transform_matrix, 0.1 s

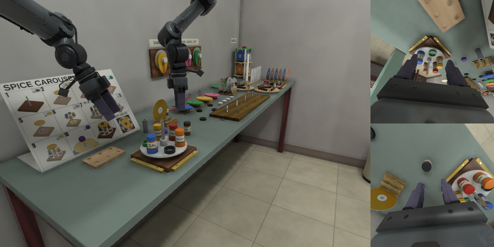R 275 -170 919, 0 -1 -100, -77 64 0, 44. L 351 103 953, -34 -30 -89, 64 -77 0, 70. Base. Camera -257 527 1164, 55 -76 -35, -81 -58 -3
right matrix: -0.641 -0.768 -0.001 0.275 -0.768 0.641 -0.007 -0.170 0.006 -0.003 -1.000 0.919; gripper: 0.044
left matrix: 0.684 0.643 -0.344 0.351 0.572 -0.765 -0.295 0.103 -0.454 0.005 -0.891 0.953; gripper: 0.070
base: 0.000 0.000 0.000

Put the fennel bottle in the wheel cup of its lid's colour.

right matrix: -0.619 -0.785 -0.002 0.310 -0.785 0.619 -0.008 -0.208 0.007 -0.003 -1.000 0.917
left matrix: 0.684 0.643 -0.345 0.351 0.572 -0.766 -0.294 0.103 -0.453 0.004 -0.891 0.954
